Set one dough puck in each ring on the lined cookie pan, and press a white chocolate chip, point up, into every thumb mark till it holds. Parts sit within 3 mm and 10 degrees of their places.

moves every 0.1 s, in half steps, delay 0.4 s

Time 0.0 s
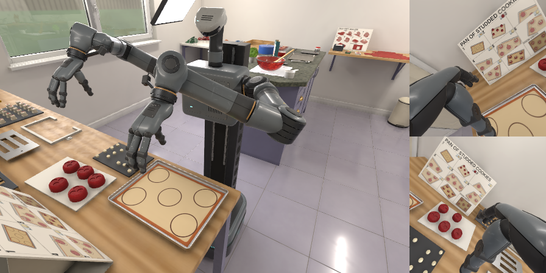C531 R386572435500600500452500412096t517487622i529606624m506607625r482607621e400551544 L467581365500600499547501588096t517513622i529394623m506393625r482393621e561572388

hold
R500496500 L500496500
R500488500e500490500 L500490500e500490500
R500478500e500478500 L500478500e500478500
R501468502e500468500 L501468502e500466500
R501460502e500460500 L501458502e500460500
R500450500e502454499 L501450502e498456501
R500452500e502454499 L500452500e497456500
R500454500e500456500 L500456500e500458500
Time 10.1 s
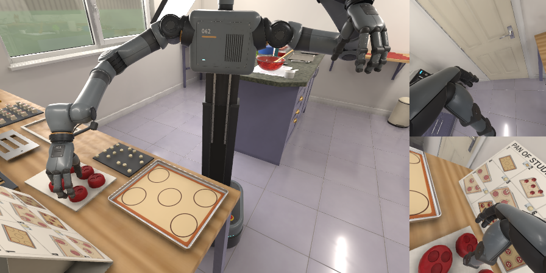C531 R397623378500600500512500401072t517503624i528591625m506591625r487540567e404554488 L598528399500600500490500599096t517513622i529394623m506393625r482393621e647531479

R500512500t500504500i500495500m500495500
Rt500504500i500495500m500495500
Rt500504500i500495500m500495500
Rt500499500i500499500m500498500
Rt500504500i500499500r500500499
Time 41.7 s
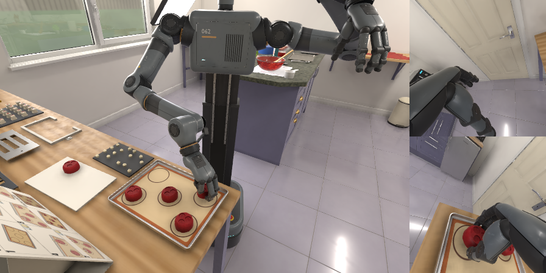C531 R503629379500600500558500419043t517515623i526576625m506574624r487542559e433573468 L598528399500600500490500599096t517513622i529394623m506393625r482393621e647532479

R503520501
R503518501
R503514501
R500508500
hold
R498500501
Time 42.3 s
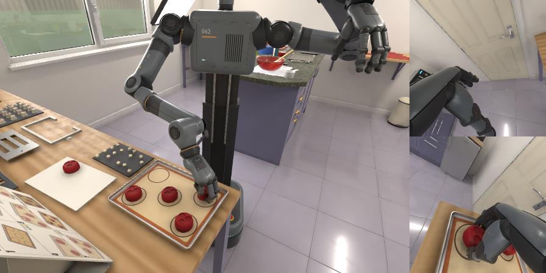C531 R503632379500600500558500418043t517515623i526576625m506574624r487542559e434574469 L598528399500600500490500599096t517513622i529394623m506393625r482393621e647532479

hold
hold
R500500500t500504500m500498500
Rt500501500i500499500m500499500
Rt500499500i500501500m500501500
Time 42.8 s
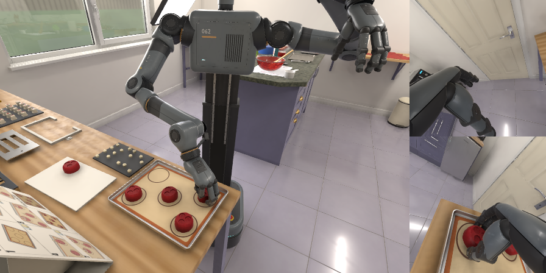C531 R503634379500600500558500418043t517515623i526576625m506574624r487542559e435575469 L598528399500600500490500599096t517513622i529394623m506393625r482393621e647532479

Rt500499500i500502500m500501500
Rt500498500i500502500m500502500
Rt500497500i500503500m500503500
Rt500495500i501507500m500507500r500500501
Rt500490500i501511500m500512500r500499504
Rt500489500i501512500m500513500r500499505
Rt500493500r500499505
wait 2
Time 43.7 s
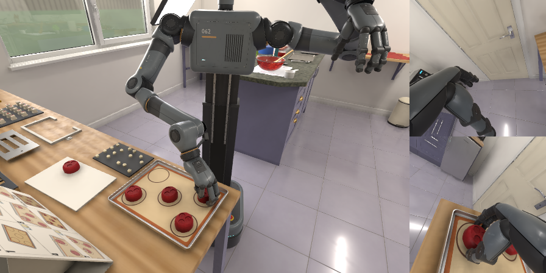C531 R503634379500600500558500418055t516510623i527582625m506581625r487542560e435575469 L598528399500600500490500599096t517513622i529394623m506393625r482393621e647532479

Rr500500501
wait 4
R500498500
R500496500
R500490500
R500482500
R500470500
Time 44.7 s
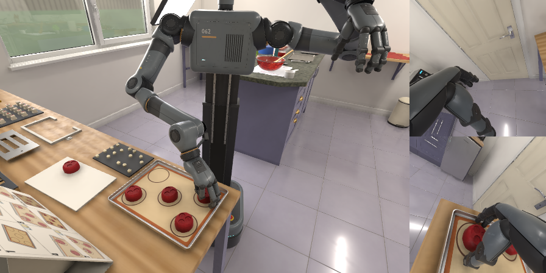C531 R503634379500600500558500418074t516501623i528592625m506592625r487541566e435575469 L598528399500600500490500599096t517513622i529394623m506393625r482393621e647532479

R496462501
R483458506
R461460511500502500500
R434474517500514500500
R411488523500526500500e447492551
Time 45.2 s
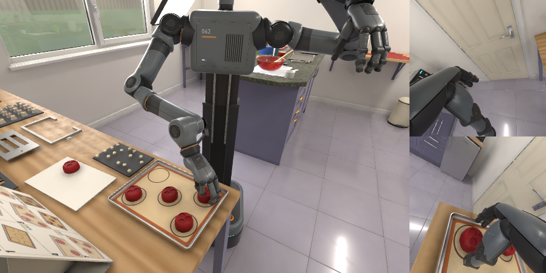C531 R503629379500600500558500418074t516501623i528592625m506592625r487541566e434574468 L598528399500600500490500599096t517513622i529394623m506393625r482393621e647532479

R400496529500532500500
R397498527500536500500
R399502527502538499500
R401502526502538499500
R401500526500538500500
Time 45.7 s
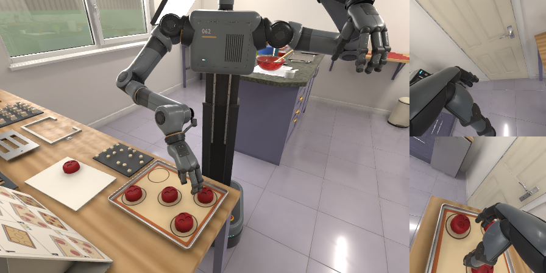C531 R487622383500600499547500412074t516501623i528592625m506592625r487541566e424571475 L598528399500600500490500599096t517513622i529394623m506393625r482393621e647532479

R397500525500538500500
R397502525501536502500
R399502527501536502500
R399502527500538500500
R399500527500538500500e485484543
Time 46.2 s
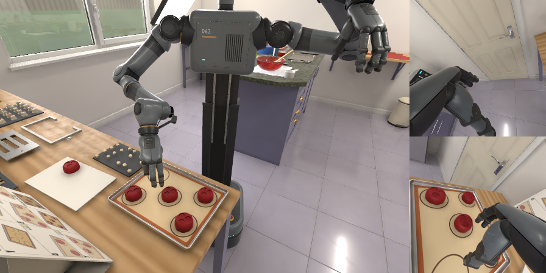C531 R460622391500600499513499401074t516501623i528592625m506592625r487541566e414570493 L598528399500600500490500599096t517513622i529394623m506393625r482393621e647532479

R399500527503538501500e485484539
R399500527503538501500e488488535
R399502527500538500500e492488532
R397500525500536500500
R399500525501532502500
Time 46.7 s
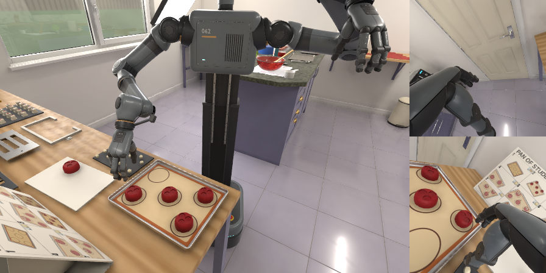C531 R432622398500600499478499402074t516501623i528592625m506592625r487541566e409567507 L598528399500600500490500599096t517513622i529394623m506393625r482393621e647531479

R399502527501530502500
R399502527501530502500
R399500527500528500500
R405500525500526500500
R413502524501524502500e494488506
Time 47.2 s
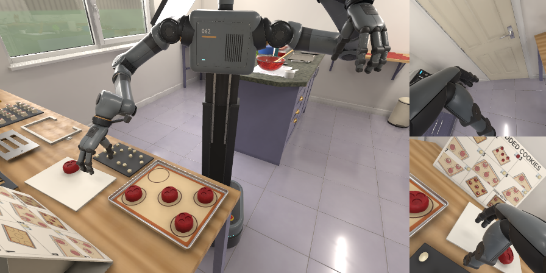C531 R405622405500600500448500415074t516501623i528592625m506592625r487541566e406564515 L598528399500600500490500599096t517513622i529394623m506393625r482393621e647531479

R430504519501518502500
R446506514500514500500
R469510508
R488512502
R498508501501500502500
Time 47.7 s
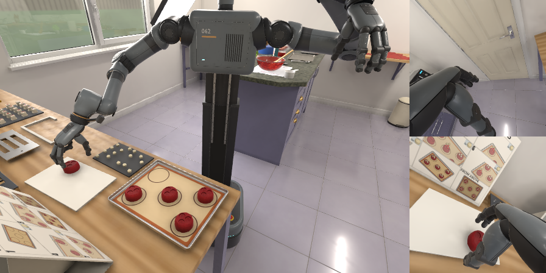C531 R380622412500600500429500430074t516501623i528592625m506592625r487541566e405561519 L598528399500600500490500599096t517513622i529394623m506393625r482393621e647532479

hold
hold
hold
hold
R502500499
